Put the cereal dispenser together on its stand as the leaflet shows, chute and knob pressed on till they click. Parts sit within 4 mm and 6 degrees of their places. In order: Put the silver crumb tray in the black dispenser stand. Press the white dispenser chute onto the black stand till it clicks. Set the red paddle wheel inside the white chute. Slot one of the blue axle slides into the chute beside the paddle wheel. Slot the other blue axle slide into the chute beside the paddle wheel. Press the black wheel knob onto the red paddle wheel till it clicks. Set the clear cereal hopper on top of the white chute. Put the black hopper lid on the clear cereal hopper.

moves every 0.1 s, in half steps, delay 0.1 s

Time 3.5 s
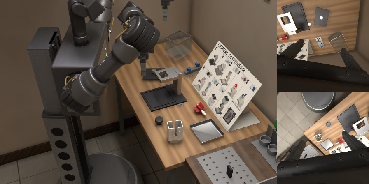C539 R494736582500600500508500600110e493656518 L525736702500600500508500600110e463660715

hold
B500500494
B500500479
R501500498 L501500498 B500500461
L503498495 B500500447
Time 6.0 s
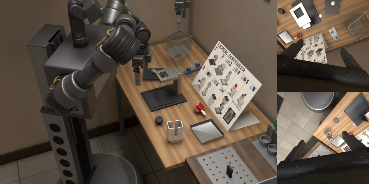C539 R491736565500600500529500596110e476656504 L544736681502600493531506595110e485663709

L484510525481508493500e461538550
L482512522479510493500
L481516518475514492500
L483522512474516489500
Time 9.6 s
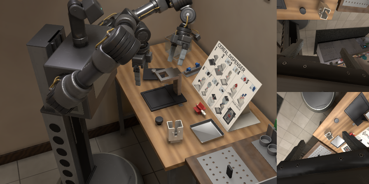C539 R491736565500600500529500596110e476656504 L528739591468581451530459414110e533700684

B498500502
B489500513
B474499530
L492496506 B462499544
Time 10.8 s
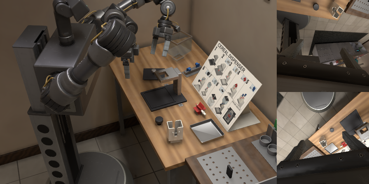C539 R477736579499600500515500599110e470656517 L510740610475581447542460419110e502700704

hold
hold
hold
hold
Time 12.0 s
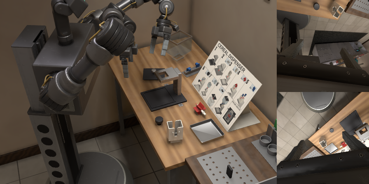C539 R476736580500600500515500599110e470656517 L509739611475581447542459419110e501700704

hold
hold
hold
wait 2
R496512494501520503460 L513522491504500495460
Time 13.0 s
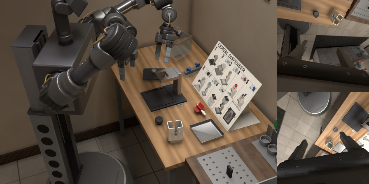C539 R475741578496600503546499589089e474660513 L515750607481586453540463416079e505700699

R489542480503580512500 L562602469526498477461e540510417
R490540482501580513500 L564604470526498477500e538516410
R491542481502582516500 L564606470529496476500e533508407
R493542481499580517500 L562602469529496476500e527504400
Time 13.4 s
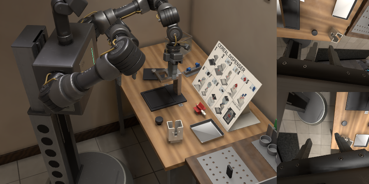C539 R473750574490599508586504552068e480670506 L528770601495595469537473411033e512701683

R493542481498580519500 L563602467529496476500e524512393
R493540481495578520500 L563600467527496475500e522530394
R493540481495580522500 L565600468527496475500e518544387
R495540482493580521500 L566598466526496477500e511550382
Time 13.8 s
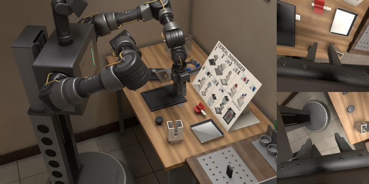C539 R472758570483598514598517499068e484679499 L540791595511599488535485408033e517704662

R495540482493578521500 L565596463523498478500e503554381
R493540481490578522500 L562594464523498478500
R491540481489576524500 L558588469521498479500
R490540482488576526500 L546572477517498481500
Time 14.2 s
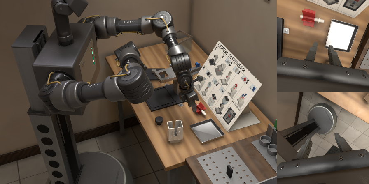C539 R470766566477595519580530447068e486689492 L553810588525597505535496407033e518715639

R489540482488576527500e500544461 L533552486512498488500
R489540482485576528500 L517526492
R487538481485574528500 L505508498502500496500
R484540482482574529500
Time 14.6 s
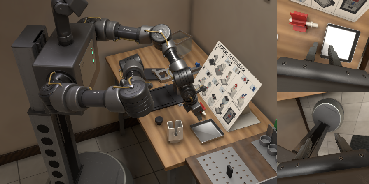C539 R468775562471592524535534413068e487698485 L559819585531594512536500407033e516725626

R485540480482574529500
R483540479482574531500
R484540477481572533500e486542463
R481540478478570534500
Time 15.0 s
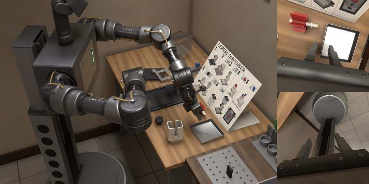C539 R465783558465589530480524405068e486708477 L559819585532594512536500407033e516725626

R483538479479566532500
R485532484481554527500
R490522489486538520500
R494512493492520512500
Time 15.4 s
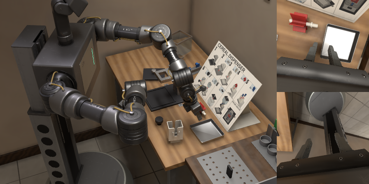C539 R462790555460585534440504420068e483716471 L559819585532594512536500407033e516724626

hold
hold
hold
L506518501
L514536502
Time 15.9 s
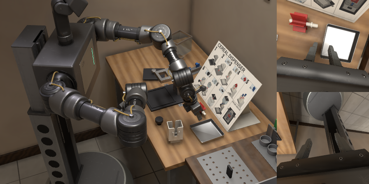C539 R462791554459585534436500424068e482718470 L559819585532594512536500407033e516724626

L516548503
L514544504
L509542504500498500500
L507534503
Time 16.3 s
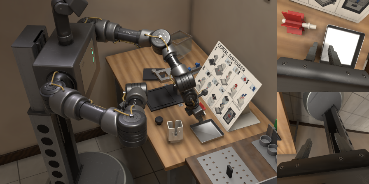C539 R462791554459585534436500423068e482718470 L561827586532594512536500407033e515731624

L504522502500500500500
hold
hold
L500498500500500500468
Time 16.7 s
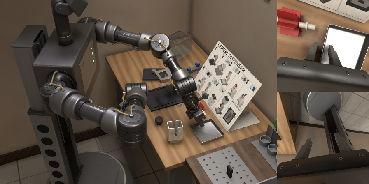C539 R462791554459585534436500423068e482718470 L563832586532594512536500407033e514735623

hold
hold
hold
hold
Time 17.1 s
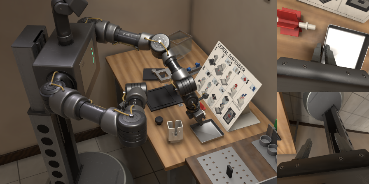C539 R462791554459585534436500423068e482718470 L563832586532594512536500407006e514735623

hold
hold
hold
L498474504
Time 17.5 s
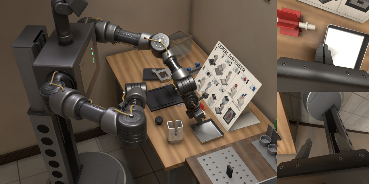C539 R462791554459585534436500423068e482718470 L563832586532594512536499407002e514735623

L496444509
L489420530
L473414554
L457422575
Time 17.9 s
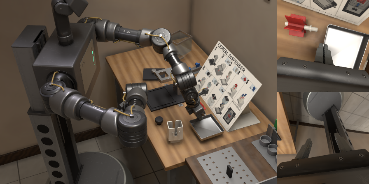C539 R462791554459585534436500423068e482718470 L562823588532594513536500407002e516728627

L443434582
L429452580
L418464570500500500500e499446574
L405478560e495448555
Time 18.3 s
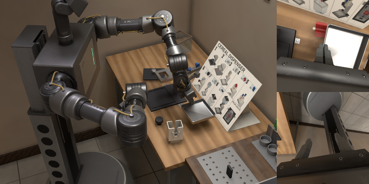C539 R462791554459585534436500423068e482718470 L551810604532594512536500407002e519716647

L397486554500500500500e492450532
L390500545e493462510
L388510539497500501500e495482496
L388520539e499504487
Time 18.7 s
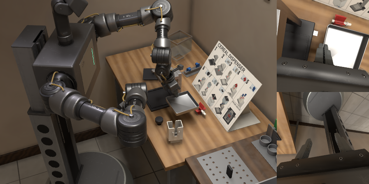C539 R462791554459585534436500423068e482718470 L532807615533594512536499407002e518706654

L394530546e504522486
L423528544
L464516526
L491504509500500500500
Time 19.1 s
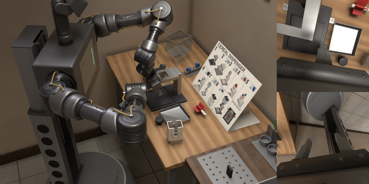C539 R462791554459585534436500423068e482718470 L512811623533594511536498407000e518709652

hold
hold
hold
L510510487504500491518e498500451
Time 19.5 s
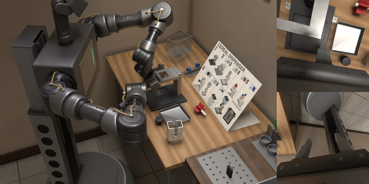C539 R462791554459585534436500423068e482718470 L511812624533594511536498407000e519709652

L523520473507498484500e493502405
L534526463512498474500e484508370
L540524461512498473500e476512368
L536524468512500474500e474520387
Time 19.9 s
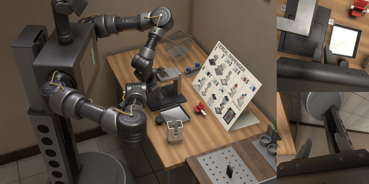C539 R462791554459585534436500423068e482718470 L515815620542590515536499407016e517710637

L530518478508500482500
L516514490504500491500
L506504496502500496500
hold
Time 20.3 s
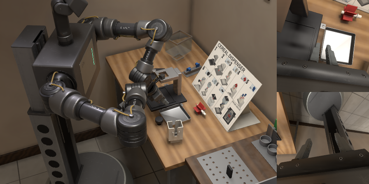C539 R462791554459585534436500423068e482718470 L521819615553582521536500407018e513714621

hold
hold
L511526505
L520552509
